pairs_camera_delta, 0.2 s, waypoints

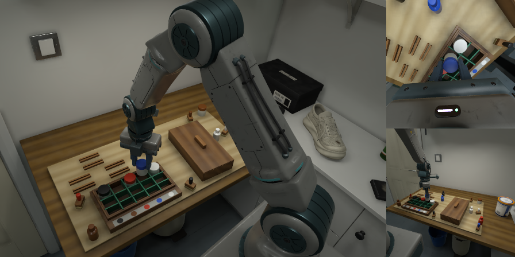R -160 109 909, -9 75 65, 97 22 -13, 35. Base. Camera 787, 9 -75 -65

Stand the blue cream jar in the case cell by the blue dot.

position x=-1 y=+13 z=+10 rotation rx=+0.0 ry=-0.2 rz=+0.1 grip=-3 | base forward=+0 left=+0 turn_left=+0.0
